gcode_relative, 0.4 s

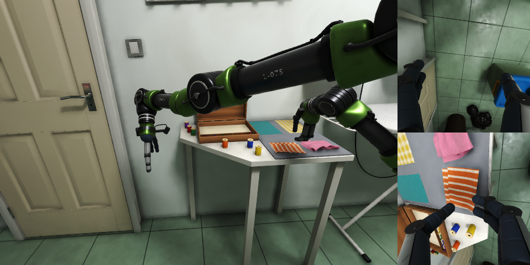R 533 81 884, 42 0 -91, -91 3 -42, 30, tips 0 -24 145, 12 23 147, -12 23 146. L 529 682 818, 0 0 -100, -100 0 0, 126, tips 0 75 145, 12 -74 147, -12 -74 147. Base. Camera -145 524 1200, 92 -5 -39, -7 -100 -4

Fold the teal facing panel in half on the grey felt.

T1 G91 G1 X25.3 Y-8.9 Z14.7 A-0.1 B6.8 C0.4 S29.7
T2 G91 G1 X0.3 Y0.2 Z-0.2
